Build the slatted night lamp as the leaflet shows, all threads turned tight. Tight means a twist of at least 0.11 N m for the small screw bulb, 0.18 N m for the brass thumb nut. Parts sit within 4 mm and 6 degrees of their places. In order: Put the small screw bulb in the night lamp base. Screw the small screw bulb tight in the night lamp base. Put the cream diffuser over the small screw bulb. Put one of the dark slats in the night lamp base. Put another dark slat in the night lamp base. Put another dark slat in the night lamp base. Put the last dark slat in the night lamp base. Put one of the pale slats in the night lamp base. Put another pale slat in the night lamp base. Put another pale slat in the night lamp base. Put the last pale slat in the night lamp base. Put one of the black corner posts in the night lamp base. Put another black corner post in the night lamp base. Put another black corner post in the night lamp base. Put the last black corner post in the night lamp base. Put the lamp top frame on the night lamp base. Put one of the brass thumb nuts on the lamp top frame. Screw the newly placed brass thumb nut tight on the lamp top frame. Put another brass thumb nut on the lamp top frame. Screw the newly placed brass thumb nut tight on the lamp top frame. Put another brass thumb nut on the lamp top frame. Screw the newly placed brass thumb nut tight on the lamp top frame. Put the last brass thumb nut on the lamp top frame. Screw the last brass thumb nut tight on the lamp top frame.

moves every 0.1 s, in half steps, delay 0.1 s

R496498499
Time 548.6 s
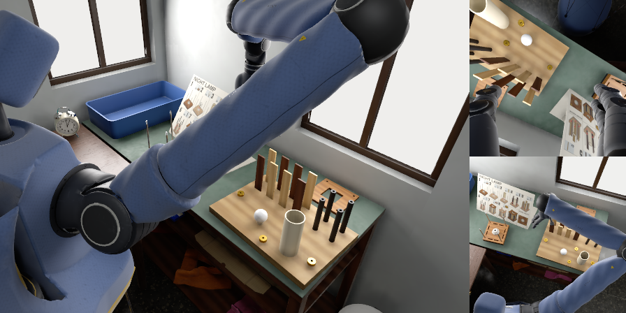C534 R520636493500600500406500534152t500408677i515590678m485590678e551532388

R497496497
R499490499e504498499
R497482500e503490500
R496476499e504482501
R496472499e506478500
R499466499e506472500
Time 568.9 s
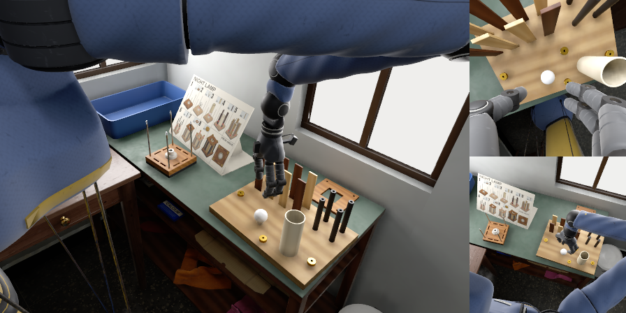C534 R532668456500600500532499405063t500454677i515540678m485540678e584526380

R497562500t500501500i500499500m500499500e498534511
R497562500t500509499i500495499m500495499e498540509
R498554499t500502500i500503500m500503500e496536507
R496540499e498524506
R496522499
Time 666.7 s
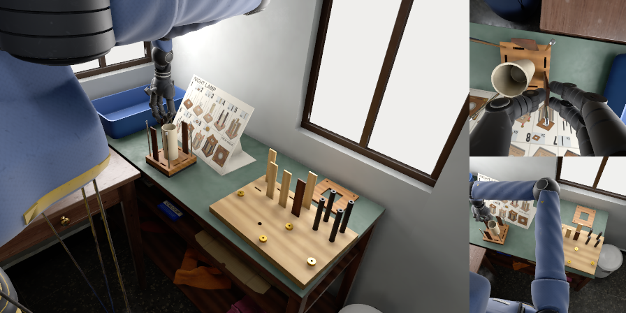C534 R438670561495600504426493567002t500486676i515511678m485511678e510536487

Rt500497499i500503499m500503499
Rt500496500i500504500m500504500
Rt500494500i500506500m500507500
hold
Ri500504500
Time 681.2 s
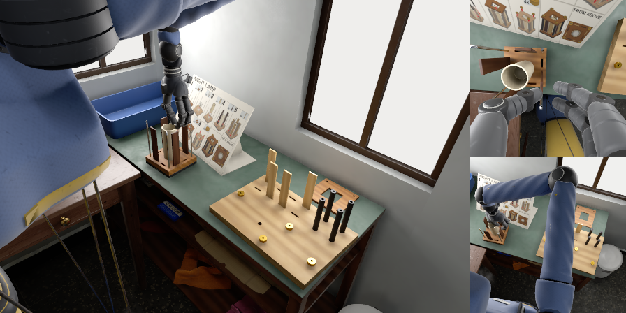C534 R457655532505600496572494431017t500480676i515519678m485519678e524515479

R616478473497568500500e592502426
R631502470497574500500e592516420
R631508470498572499500e586522418
R631510467498572499500e583524413
R625508468500568500500e574522413
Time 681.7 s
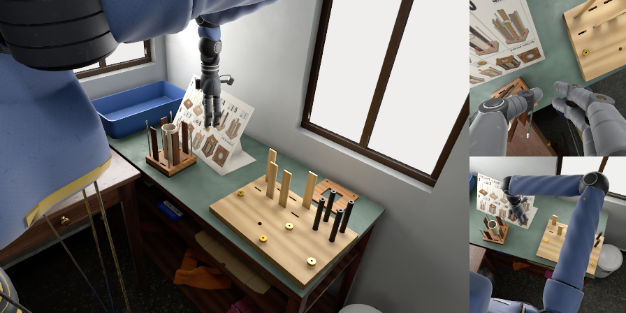C534 R493652524500600493512493401017t500480676i515519678m485519678e551515454

R628508467500570500500
R630508469500570497500
R629510469500568497500
R627512469500570500500e550522417
R618520470500570500500
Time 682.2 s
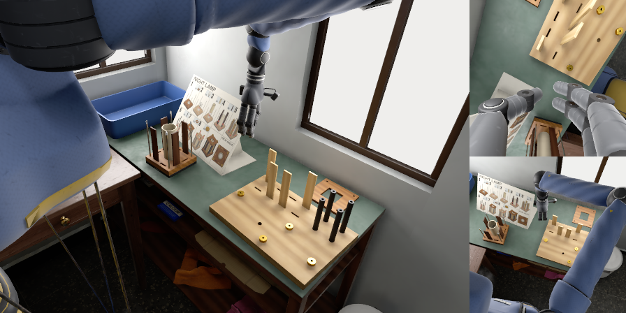C534 R526655516497600494454493412017t500480676i515519678m485519678e566520434

R599528477500560497500
R561538484500534497500
R525530495
R505518497
hold
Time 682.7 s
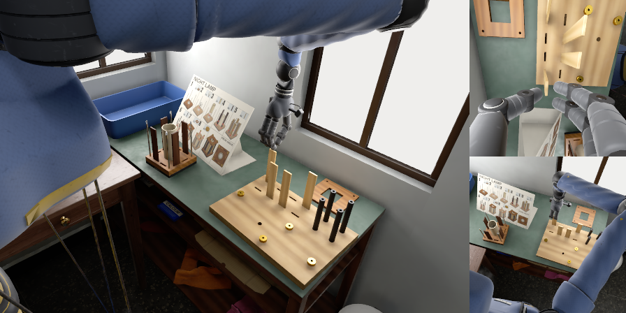C534 R545663511495600495426493433017t500480676i515519678m485519678e573527422

hold
hold
hold
R496516502
R496532502
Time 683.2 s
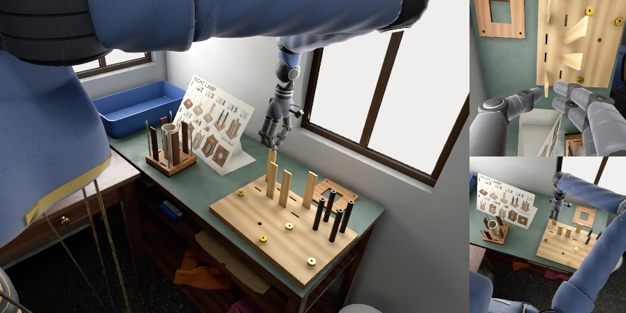C534 R545664511495600496426494433017t500480676i515519678m485519678e573527421

R496538502
R496530502
R496516499
hold
hold
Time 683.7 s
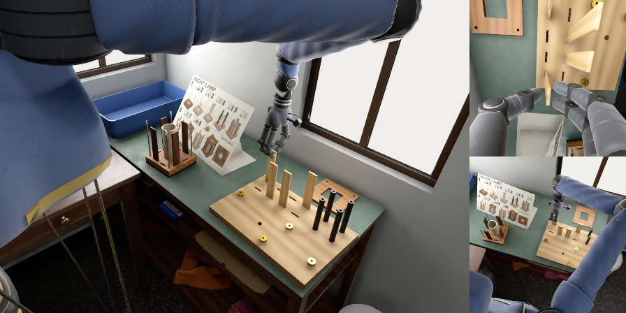C534 R545672512495600496426494433017t500480676i515519678m485519678e572532423

hold
R497498500t500503500i500497500m500497500
Ri500496500m500496500
Rt500504500i500496500
Rt500504500i500496500m500496500
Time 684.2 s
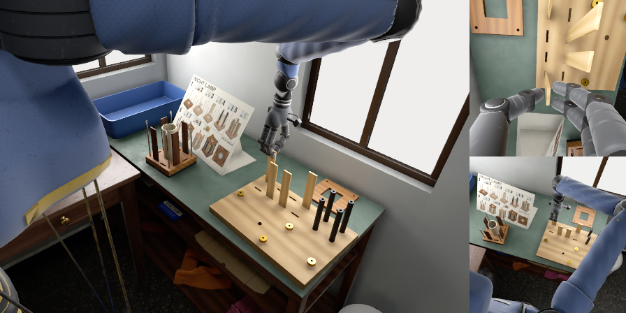C534 R545672512495600496426494433012t500482676i515516678m485516678e572532423

Ri500496500m500496500
Rt500503500i500496500m500496500
Rt500504500i500496500m500496500
Rt500499500i500495500m500496500
Rt500502499i500498499m500498499
Rt500510495i500493496m500493496
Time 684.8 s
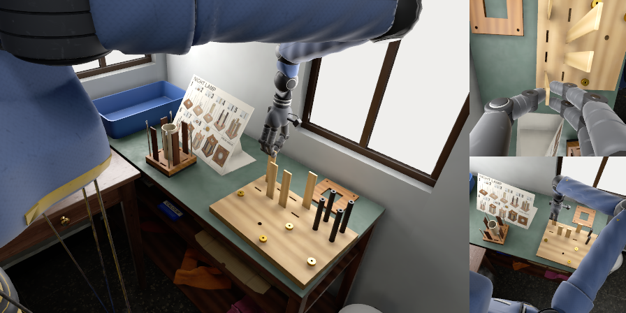C534 R545672512495600496426494433003t500486677i515511678m485512678e572532423

Rt500518492i500489495m500489495
Rt500518491i500488494m500488494
R497494500t500517492i500487495
R497478497m500487494
R497462497m500487495
R497458497i500487494
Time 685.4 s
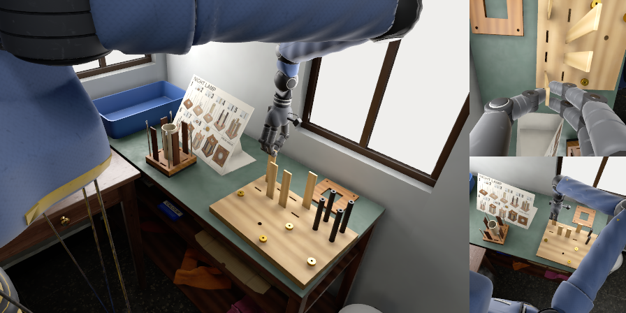C534 R545670511495600496426494433000t500487675i515510677m485510677e572531423

R497462500
R498478499
R498492499
hold
hold
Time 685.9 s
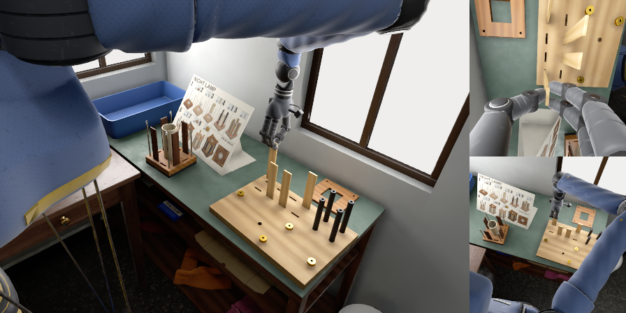C534 R545663511496600496426494433000t500487675i515510677m485510677e573528421

R496468499
R494434500
R484404507500498500500e502450494
R466390515e494440510
R433404535499498502500e480456538
